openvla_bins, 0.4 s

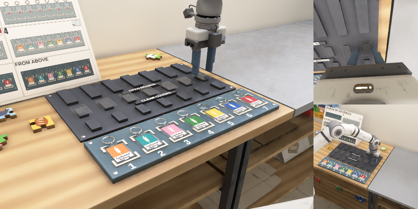R 133 -103 816, -2 88 47, 81 -26 52, 44. Camera 317, 2 -88 -47

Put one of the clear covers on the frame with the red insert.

128 134 131 128 128 128 101
